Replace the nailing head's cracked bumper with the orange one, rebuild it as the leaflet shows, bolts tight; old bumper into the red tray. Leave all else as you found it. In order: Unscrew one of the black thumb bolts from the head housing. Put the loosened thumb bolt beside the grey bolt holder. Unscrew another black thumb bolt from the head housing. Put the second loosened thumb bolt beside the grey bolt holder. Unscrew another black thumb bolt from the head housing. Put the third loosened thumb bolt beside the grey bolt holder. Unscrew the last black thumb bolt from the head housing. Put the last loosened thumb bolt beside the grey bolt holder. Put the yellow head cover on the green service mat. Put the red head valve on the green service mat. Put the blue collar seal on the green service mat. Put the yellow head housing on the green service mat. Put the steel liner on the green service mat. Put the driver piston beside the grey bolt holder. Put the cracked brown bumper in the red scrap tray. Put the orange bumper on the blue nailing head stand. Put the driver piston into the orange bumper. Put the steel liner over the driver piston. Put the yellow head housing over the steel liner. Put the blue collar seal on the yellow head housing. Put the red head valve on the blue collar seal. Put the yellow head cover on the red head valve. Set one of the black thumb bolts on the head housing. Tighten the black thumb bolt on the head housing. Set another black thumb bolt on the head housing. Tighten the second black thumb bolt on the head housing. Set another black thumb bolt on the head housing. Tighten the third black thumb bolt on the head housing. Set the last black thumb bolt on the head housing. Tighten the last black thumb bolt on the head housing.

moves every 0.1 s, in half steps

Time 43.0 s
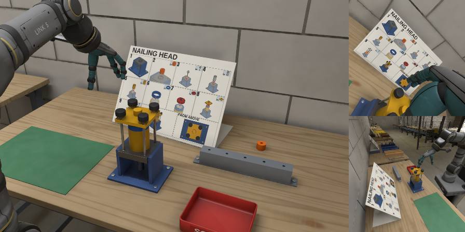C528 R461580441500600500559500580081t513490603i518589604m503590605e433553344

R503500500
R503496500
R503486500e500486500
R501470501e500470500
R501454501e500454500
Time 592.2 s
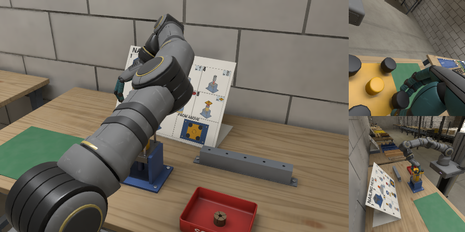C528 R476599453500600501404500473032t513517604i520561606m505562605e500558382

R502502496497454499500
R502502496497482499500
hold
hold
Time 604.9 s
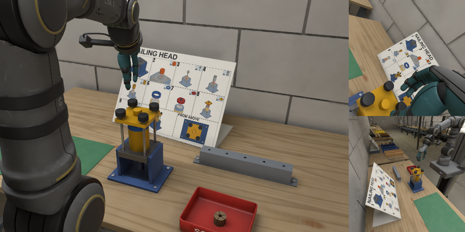C528 R478577435501600501505499600036t513515605i520563606m505564606e466516332

hold
hold
hold
hold
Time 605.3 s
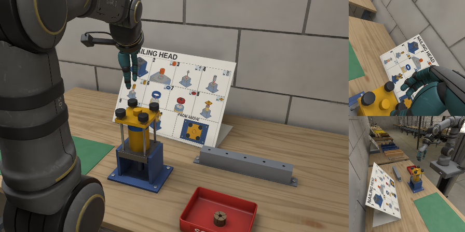C528 R478577434500600500502500600036t513515605i520563606m505564606e466516332

hold
R501500502
hold
hold
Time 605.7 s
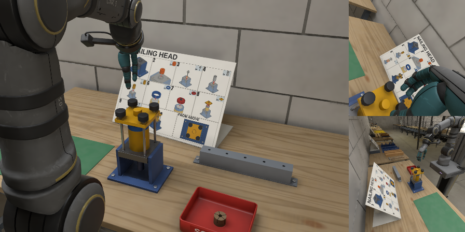C528 R478577435500600500503500600036t513515605i520563606m505564606e466516332

hold
hold
hold
hold
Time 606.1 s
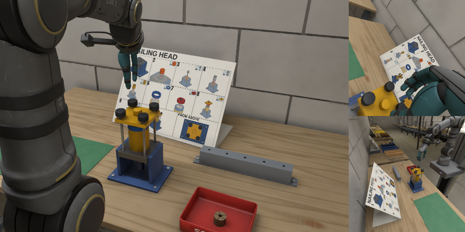C528 R478577435500600500503500600036t513515605i520563606m505564606e466516332

done
